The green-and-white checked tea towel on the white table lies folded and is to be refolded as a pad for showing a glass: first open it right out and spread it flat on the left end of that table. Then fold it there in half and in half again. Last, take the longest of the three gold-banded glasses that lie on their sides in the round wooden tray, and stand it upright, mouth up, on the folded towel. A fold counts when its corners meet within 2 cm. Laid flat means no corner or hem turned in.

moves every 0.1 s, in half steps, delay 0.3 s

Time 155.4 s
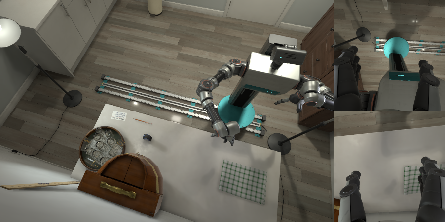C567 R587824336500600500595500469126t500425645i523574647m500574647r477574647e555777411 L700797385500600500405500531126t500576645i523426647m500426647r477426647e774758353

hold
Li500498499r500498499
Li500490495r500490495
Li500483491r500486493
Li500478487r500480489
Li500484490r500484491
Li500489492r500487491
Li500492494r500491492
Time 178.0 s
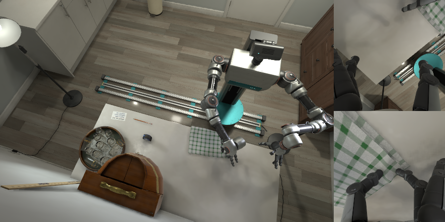C567 R601868318486598489563500422024t500478645i523599632m500520647r477600632e564796392 L665832311477597488455500589126t500576645i523397629m500426647r477398629e752800356

Rt500505500m500494500
Rt500505500m500494500
Rt500505500m500494499
Rt500505500m500494499
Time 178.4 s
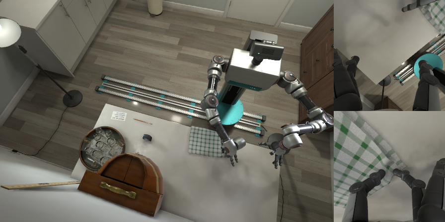C567 R601868318486598489563500422013t500483645i523599632m500514647r477600632e564796392 L665832311477597488455500589126t500576645i523397629m500426647r477398629e752800356

Rt500505500m500494500
Rt500505500m500495500
Rt500505500m500495500
Rt500506500m500494500
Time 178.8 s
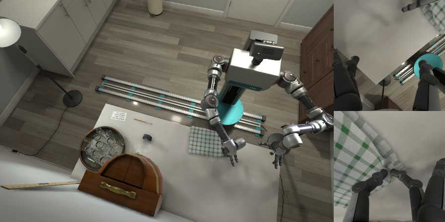C567 R601868318486598489563500422002t500488645i523599632m500508647r477600632e564796392 L665832311477597488455500589126t500576645i523397629m500426647r477398629e752800356

hold
Rt500506499m500495499
Rt500508496i500503497m500488494r500502498
Rt500518491i500501499m500473484r500499500
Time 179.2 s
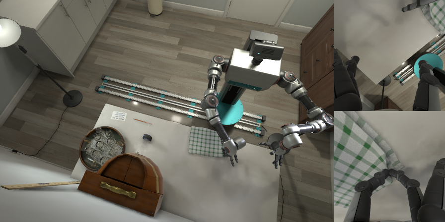C567 R601868318486598489563500422000t500492646i523599632m500505648r477600632e565796392 L665832311477597488455500589126t500576645i523397629m500426647r477398629e752800356

Rt500526484i500498502m500461472r500497503
Rt500528482i500495504m500458468r500494504
Ri500494504r500495504
Ri500494504r500494504
Ri500495504r500493504
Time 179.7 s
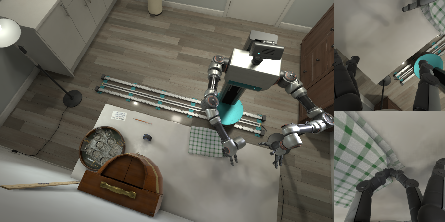C567 R601868318486598489563500422000t500494645i523596635m500505648r477596635e565796392 L665832311477597488455500589126t500576645i523397629m500426647r477398629e752800356

Ri500493504r500495503
Rr500494503
Ri500496502r500493504
Rt500522486i500501500m500463473r500496502
Rt500504495i500509495m500486489r500506496
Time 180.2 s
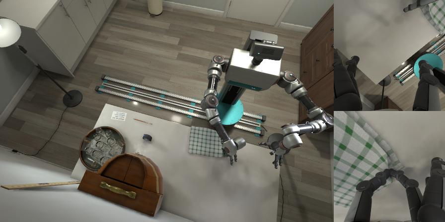C567 R601868318486598489563500422000t500495645i523587641m500505648r477588640e565796392 L665832311477597488455500589126t500576645i523397629m500426647r477398629e752800356

Rt500484500i500512491m500515498r500513491
Rt500478500i500510493m500526499r500513491
Rt500479501i500508494m500528501r500512492
Rt500482501i500508494
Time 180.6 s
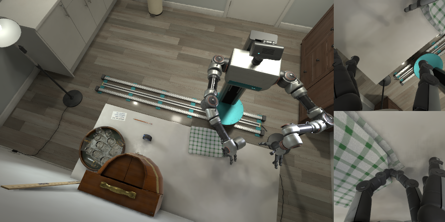C567 R601868318486598489563500422000t500494645i523588640m500505648r477584642e565796392 L665832311477597488455500589126t500576645i523397629m500426647r477398629e752800356

Rm500513500r500506495
Rm500508500
Rt500495500i500502498
hold
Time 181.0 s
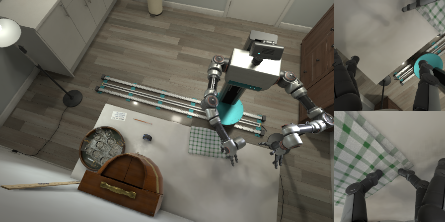C567 R601868318486598489563500422039t500472645i523601631m500529646r477600631e564796392 L665832311477597488455500589126t500576645i523397629m500426647r477398629e752800356

Rt500500499
Rt500506499i500501499m500493499r500503497
Rt500511498i500498501m500485498r500501500
Rt500515497i500495504m500477495r500498502
Ri500493505m500483496r500495504
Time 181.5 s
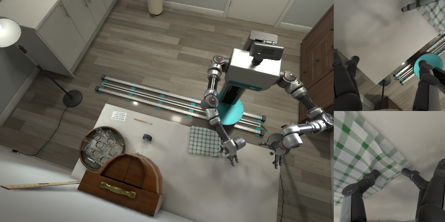C567 R601869318486598489563500422049t500469645i523601631m500535646r477598633e565796392 L665832311477597488455500589126t500576645i523397629m500426647r477398629e752800356

Rt500491501i500503497m500508502r500505496
Ri500507495
Rr500504496
R500498500t500493501r500504496
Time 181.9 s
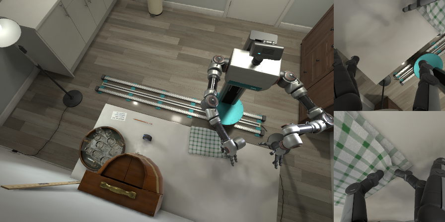C567 R601869318486598489563500422018t500480642i523593637m500516643r477597634e565796392 L665833311477597488455500589126t500576645i523397629m500426647r477398629e752800356

Ri500505495m500504501
Rr500502498
Ri500503497m500501500
hold
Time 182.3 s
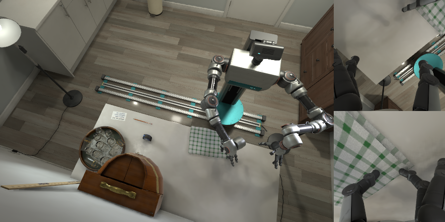C567 R601868318486598489563500422043t500469644i523599632m500529646r477598633e564796392 L665832311477597488455500589126t500576645i523397629m500426647r477398629e752800356

Rr500505495
Rt500504500m500495500
hold
Rt500504500
Rt500504500m500495500
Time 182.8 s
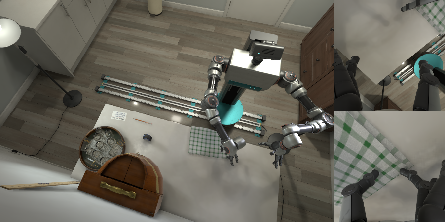C567 R601868318486598489563500422045t500468645i523602629m500530646r477597634e564796392 L665832311477597488455500589126t500576645i523397629m500426647r477398629e752800356

Rt500504500m500495500
Rt500504500
Rt500504500m500495500
Rt500504500m500495500
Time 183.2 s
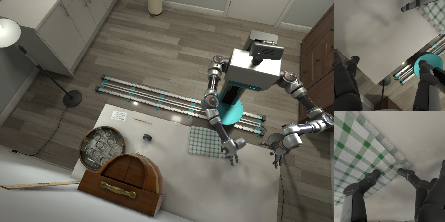C567 R601868318486598489563500422035t500472645i523602629m500525646r477598633e565796392 L665833311477597488455500589126t500576645i523397629m500426647r477398629e752800356

Rt500504500
Rt500504500m500495500
Rt500504500m500495500
Rt500504500m500495500
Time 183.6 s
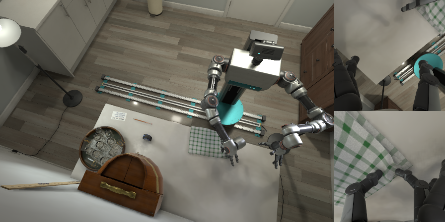C567 R601868318486598489563500422025t500477644i523602629m500520646r477598633e565796392 L665833311477597488455500589126t500576645i523397629m500426647r477398629e752800356

Rt500504500m500495500
Rt500504500m500495500
Rt500504500m500495500
Rt500504500m500495500
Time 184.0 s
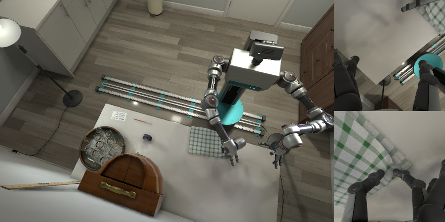C567 R601868318486598489563500422015t500481644i523602629m500514647r477598633e565796392 L665833311477597488455500589126t500576645i523397629m500426647r477398629e752800356

Rt500504501m500495500
Rt500504501m500495500
Rt500504500m500495500
Rt500505500m500494500
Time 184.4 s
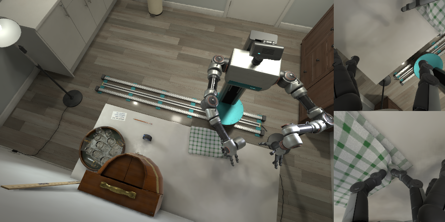C567 R601868318486598489563500422006t500485645i523602629m500509647r477598633e565796392 L665833311477597488455500589126t500576645i523397629m500426647r477398629e752800356

Rt500506500m500494500
Rm500494499
Rt500507499m500497498
Rt500510496i500499501m500485493r500504496
Rt500519490i500497503m500470483r500502499
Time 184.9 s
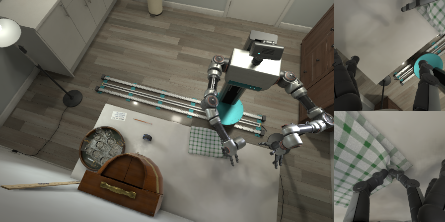C567 R601868318486598489563500422000t500488646i523602629m500506648r477598633e565796392 L665832311477597488455500589126t500576645i523397629m500426647r477398629e752800356

Rt500527483i500494505m500458470r500498501
Rt500529482i500494505m500457468r500495503
Ri500494505r500494505
Ri500494505r500493504
Ri500493505r500493504
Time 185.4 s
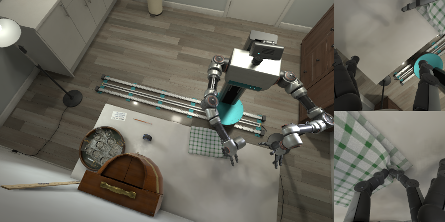C567 R601868318486598489563500422000t500490646i523598633m500506648r477596635e564796392 L665832311477597488455500589126t500576645i523397629m500426647r477398629e752800356

Ri500493504r500493504
R498496501i500493504r500493504
R497490502i500493504r500493504
R494480506i500493504r500493504
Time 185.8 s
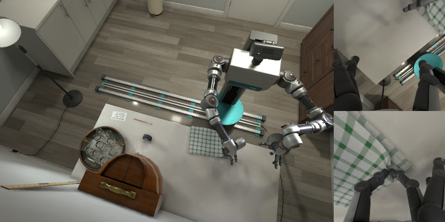C567 R601868318486598489563500422000t500490646i523592638m500506648r477588640e564796392 L665832311477597488455500589126t500576645i523397629m500426647r477398629e752800356

R494470509i500493504r500494503
R494470509i500494503
R495478508
R496488505i500497501
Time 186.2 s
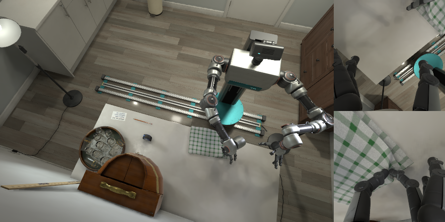C567 R600864319486598489563500422000t500490646i523582643m500506648r477580644e562793393 L665833311477597488455500589126t500576645i523397629m500426647r477398629e752800356

R498496501
hold
hold
R498498501 Lm500501500
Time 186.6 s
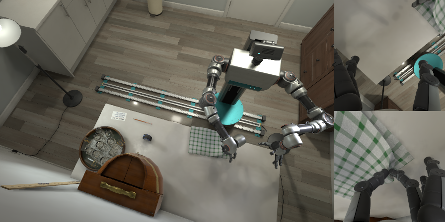C567 R599861320486598489563500422000t500490646i523578645m500506648r477578645e561791394 L665833311477597488455500589126t500576645i523397629m500426647r477398629e752800356

R487490510502492499500 L496506505502500499500t500494500m500506500
R476478522503484498500 L487514510t500488500m500512500
R461466536506476494500 L480522517502500496500t500488500m500512500
R450458545508470493500 L475526520502500496500t500490499m500511499
R442458547508468493500t500528483 L470528520502500496500t500492500m500511500
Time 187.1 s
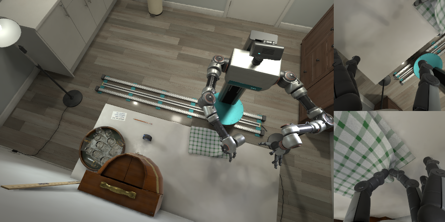C567 R597859322488599489567500426000t500490646i523578645m500506648r477578645e556790396 L664834312477597489455500589120t500570646i523397629m500432647r477398629e751801355

R439464546509468495500 L464528517503500493500t500494500m500511500
R435472547507470496500 L441532515t500494500m500512500
R428482544505474497500 L417536510t500494500m500512500e432510480
R424490541506476499500 L407536509502500499500t500493499m500512500e418508480
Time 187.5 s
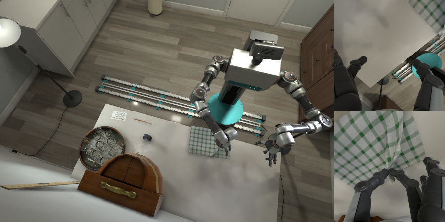C567 R585850332494600492583500444000t500490646i523578645m500506648r477578645e541786405 L657840316481598491455500589096t500560645i523397629m500446647r477398629e746803353

R424494541506476499500 L405532509t500492499m500512500e415508484
R426494540506476499500 L405532506499500498500t500491500m500512500
R426494540506476499500 L407532505499500498500t500491500m500505500
R426496540506476499500 L405534506t500490500m500505500
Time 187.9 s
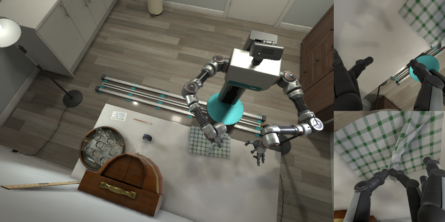C567 R571847340497600495591501459000t500490646i523578645m500506648r477578645e530785413 L641847318483598492455499589078t500554645i523397629m500458647r477398629e733805350

R428496539506476499500e463496546 L408532507500500500500t500490500m500504500
R442496531504480500500 L426526505t500491500
R460496522504486500500 L449518505500500500500t500489500m500502500
R481500511 L476510503t500494499i500501501m500511498r500501501
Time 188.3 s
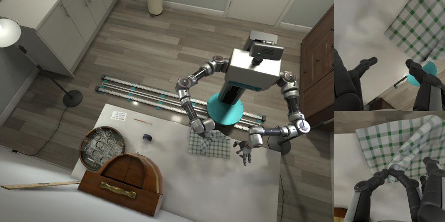C567 R554846349499600498597500477000t500490646i523578645m500506648r477578645e519786423 L620854319484598492455499589060t500544645i523397629m500467647r477398629e713808348

R494500501500498500500 Lt500499500i500500499m500501500r500500499
Lt500499500m500501500
Lt500497500m500495501
Li500496497r500496496
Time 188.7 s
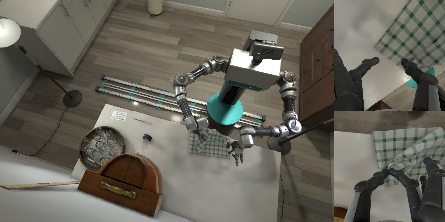C567 R547845353500600500599500486000t500490646i523578645m500506648r477578645e515786430 L610858320484599493455499589044t500535645i523398630m500473646r477398630e701809349

L499500498i500496496r500496496
Lm500499500r500496496
Li500499499r500496496
Lr500496496
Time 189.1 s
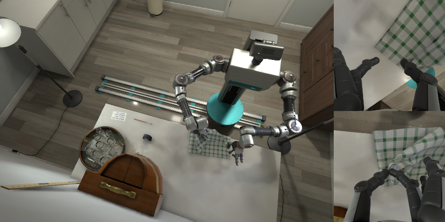C567 R547845353500600500599500486000t500490646i523578645m500506648r477578645e515786430 L610857319484598492455500589045t500533645i523399631m500470647r477401632e701809349

L495506499500498500500r500496496
L488514496500492500500
L481528495499488498500
L475540494499484498500
L480542494500486500500r500496496
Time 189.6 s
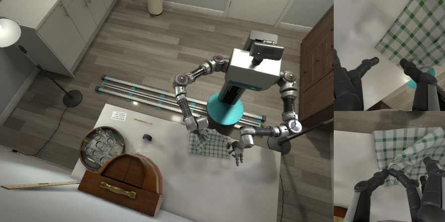C567 R547845353500600500599500486000t500490646i523578645m500506648r477578645e515786430 L610858319484598492453499588045t500532645i523397629m500470647r477401633e700810349

L491534496
L497520499498498501500
Lr500496496
hold
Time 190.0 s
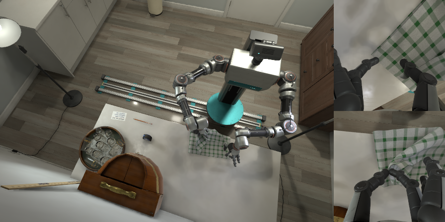C567 R546845353500600500599500486000t500490646i523578645m500506648r477578645e515786430 L605866318486599491445500583045t500532645i523397629m500470647r477402633e695814351

hold
L500502500
Lr500496496
hold
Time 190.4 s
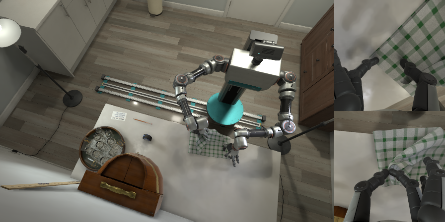C567 R547845353500600500599500486000t500490646i523578645m500506648r477578645e515786430 L605868318485598490445500583045t500532645i523397629m500470647r477402633e695815351

hold
L500502500
Lr500496496
hold
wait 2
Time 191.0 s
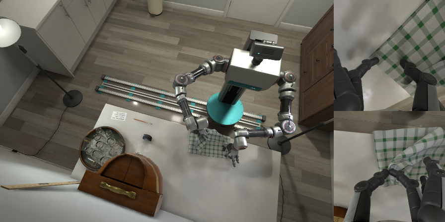C567 R547845353500600500599500486000t500490646i523578645m500506648r477578645e515786430 L605869318485598490445500583045t500532645i523397629m500470647r477402633e695815351

L500498500r500496496
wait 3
Lt500495500m500505500r500495495
hold
Lt500495500m500505500
Lt500495500m500505500
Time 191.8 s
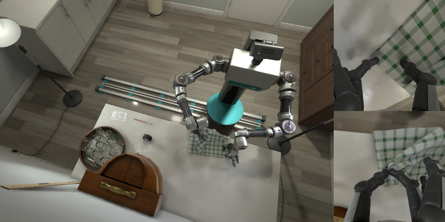C567 R547845353500600500599500486000t500490646i523578645m500506648r477578645e515786430 L605868318485598490445500583045t500532645i523397629m500470647r477403634e695815351

Lt500495500m500505500
Lt500495500m500505500
Lt500495500m500505500
Lt500495500m500505500
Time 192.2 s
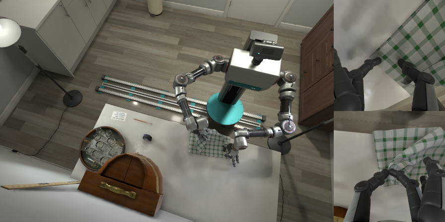C567 R547845353500600500599500486000t500490646i523578645m500506648r477578645e515786430 L605868318485598490445500583033t500527645i523397629m500476647r477402633e695815351

Lt500495500m500505500
Lt500495500m500506500
Lt500495500m500506500
Lt500495500m500506500
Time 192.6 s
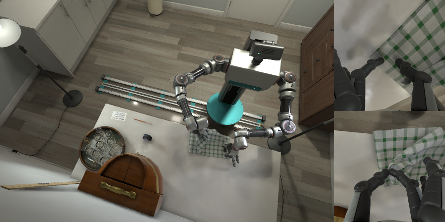C567 R547845353500600500599500486000t500490646i523578645m500506648r477578645e515786430 L605868318485598490445500583022t500521645i523397629m500481647r477402633e695815351

Lt500495500m500506500
Lt500495500m500506500
Lt500495500m500506500
Lt500495500m500506499
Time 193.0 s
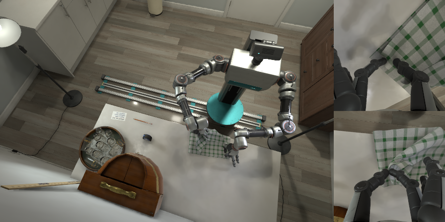C567 R547845353500600500599500486000t500490646i523578645m500506648r477578645e515786430 L605868318485598490445500583011t500516645i523397629m500487647r477402633e695815351

Lt500495500m500506499
Lt500495500m500506500
Lt500495500m500505500
Lt500494500
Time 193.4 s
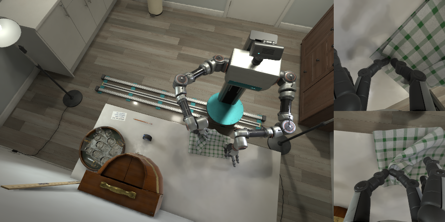C567 R547845353500600500599500486000t500490646i523578645m500506648r477578645e515786430 L605868318485598490445500583000t500511645i523397629m500494647r477402633e695815351

Lt500493499
Lt500493499
Lt500488494i500502502m500520490r500497497
Lt500479488i500506505m500534479r500499499
Lt500472481m500543467r500503502
Li500506505m500542468r500504503
L500500500t500473483i500506505r500504503
Li500506505r500502502
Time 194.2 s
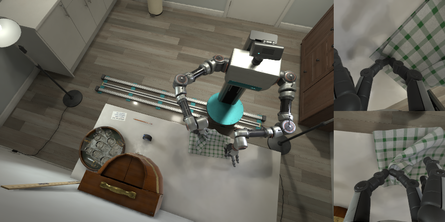C567 R547845353500600500599500486000t500490646i523578645m500506648r477578645e515786430 L605868318485598490445500583000t500506646i523400632m500495648r477404635e695815351

Li500507505
hold
Lr500501500
Lt500479487i500499500m500538473r500499499
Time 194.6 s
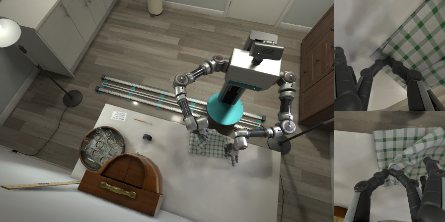C567 R547845353500600500599500486000t500490646i523578645m500506648r477578645e515786430 L605868318485598490445500583000t500505645i523406636m500495648r477410640e695815351

Lt500497495i500494495m500515489r500494496
Lt500519500i500492494m500486498r500489492
Lt500525500m500474499r500490492
Li500493494
Lt500516501i500495496r500496496
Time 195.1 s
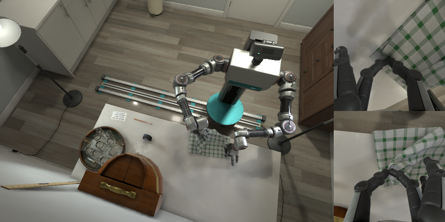C567 R547845353500600500599500486000t500490646i523578645m500506648r477578645e515786430 L605868318485598490445500583000t500508645i523409638m500496647r477407637e695815351

Lt500508500r500497498
Lr500495495
Li500496497r500496496
Li500496497r500497497
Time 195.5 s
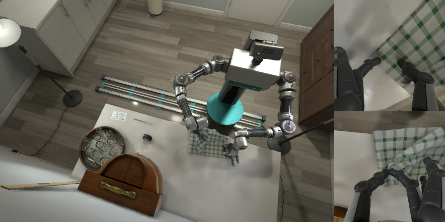C567 R547845353500600500599500486000t500490646i523578645m500506648r477578645e515786430 L605868318485598490445500583039t500528645i523405636m500472647r477403634e695815351

Li500496497r500498498
Li500496496
Li500496496
Li500497497
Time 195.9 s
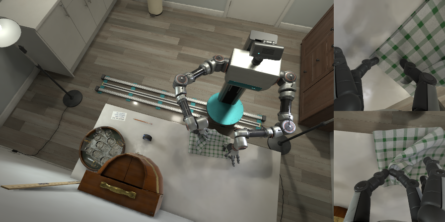C567 R547845353500600500599500486000t500490646i523578645m500506648r477578645e515786430 L605868318485598490445500583045t500532645i523402633m500470647r477399630e695815351

hold
hold
L500504500
hold
